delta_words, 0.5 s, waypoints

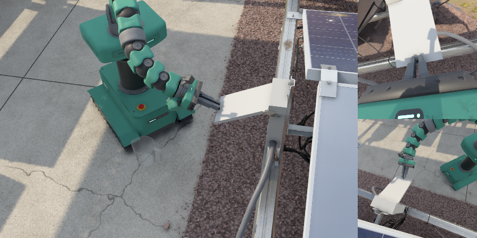R 56 1083 1033, 88 42 -21, -24 0 -97, 8. Camera 1860, -5 74 67, 100 7 0

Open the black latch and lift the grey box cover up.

R left 16 up 85 away 3 tipaway 2 tipleft 8 close 8
